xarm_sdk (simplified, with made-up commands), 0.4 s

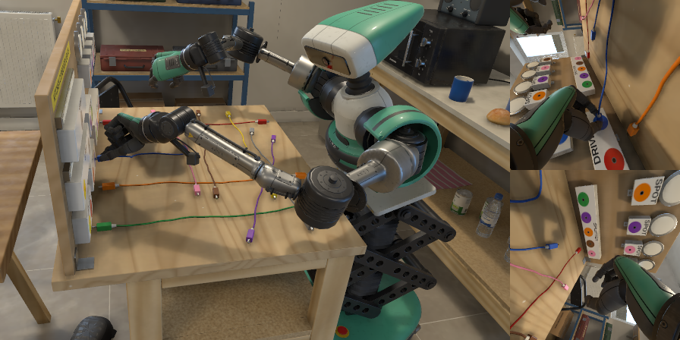R 621 -197 132, 2 -74 -67, 100 4 -1, 18, tips 15 24 124, 15 69 125, 6 44 74, -10 40 66, -21 39 60. L 775 72 65, 82 0 -57, 0 100 0, 0, tips 14 -35 123, 17 -56 125, 7 -44 64, -10 -41 57, -22 -41 52. Base. Camera 715 1016 569, -26 -83 -50, -96 25 9
right.set_servo_cartesian([621.3, -197.1, 132.1, -179.4, 48.0, 92.7])
right.set_gripper_position(157)
right.move_thumb(15.0, 23.8, 124.4)
right.move_index(15.2, 69.3, 125.2)
right.move_middle(6.1, 43.8, 74.0)
right.move_ring(-9.8, 40.0, 66.1)
right.move_little(-21.5, 39.0, 59.5)
left.set_servo_cartesian([775.5, 72.4, 64.7, -179.7, 55.2, -179.5])
left.set_gripper_position(1)
left.move_thumb(13.8, -34.8, 123.4)
left.move_index(17.0, -55.6, 125.3)
left.move_middle(6.6, -44.1, 64.0)
left.move_ring(-9.6, -41.4, 56.9)
left.move_little(-21.5, -41.1, 51.6)
base.move(0.0, 0.0, 0.0)

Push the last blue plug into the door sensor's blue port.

right.set_servo_cartesian([622.4, -197.0, 131.4, -179.3, 48.0, 92.7])
right.set_gripper_position(155)
right.move_thumb(15.3, 23.3, 124.5)
right.move_index(15.0, 69.6, 125.2)
right.move_middle(6.0, 43.7, 74.0)
right.move_ring(-9.8, 40.0, 66.2)
right.move_little(-21.1, 38.9, 58.8)
left.set_servo_cartesian([783.2, 74.5, 59.8, -179.9, 55.4, -179.6])
left.set_gripper_position(0)
left.move_thumb(21.5, -66.1, 108.5)
left.move_index(23.0, -24.6, 107.3)
left.move_middle(6.6, -45.0, 62.9)
left.move_ring(-10.1, -42.2, 55.8)
left.move_little(-21.3, -41.5, 50.7)
base.move(0.1, 0.0, 0.0)
